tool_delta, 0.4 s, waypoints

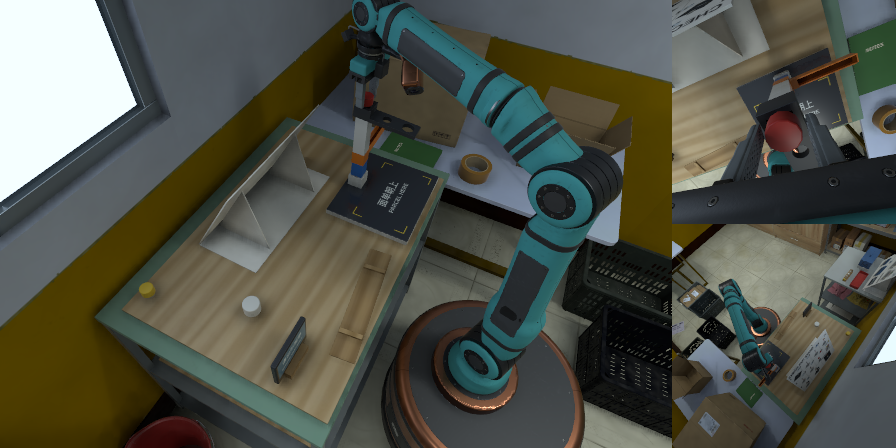R 101 620 926, 0 100 0, 59 0 81, 48. Base. Camera 959, 3 78 63, 100 -4 0

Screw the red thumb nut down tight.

R500500500499500397500 B500500500
